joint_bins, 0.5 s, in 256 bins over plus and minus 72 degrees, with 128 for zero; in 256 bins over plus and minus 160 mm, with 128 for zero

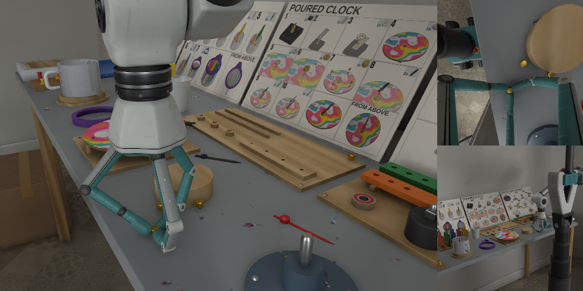R joints 89 48 -125 120 -112 59 -63, 327 -171 -17, 0 0 -100, 79 -62 0, 8, tips 0 -10 167, 9 5 167, -9 5 167. Torso joints 425. Camera 179 -519 284, 53 75 -39, 82 -58 0

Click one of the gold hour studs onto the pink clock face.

131 128 130 130 132 131 128 0 128 128 128 128 128 128 127 128 128 128
